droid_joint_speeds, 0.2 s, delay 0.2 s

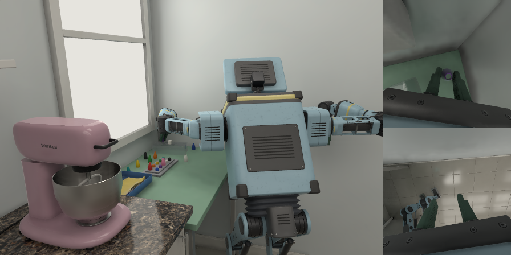R joints 118 109 -76 142 100 -97 48, 262 -434 116, 0 0 -100, -25 -97 0, 42. L joints 116 45 -87 53 68 -72 52, 704 511 54, 32 28 -91, 65 -76 0, 25. Torso joints 360. Base. Camera -1231 402 609, 97 -5 -24, -6 -100 -3

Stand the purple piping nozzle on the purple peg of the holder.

[0.00, 0.00, 0.00, 0.00, 0.00, 0.00, 0.00, 0.62, 0.16, 0.19, 0.07, 0.47, -0.03, -0.32, 0.18, 0.81, 0.000, 0.000, 0.000, 0.00]
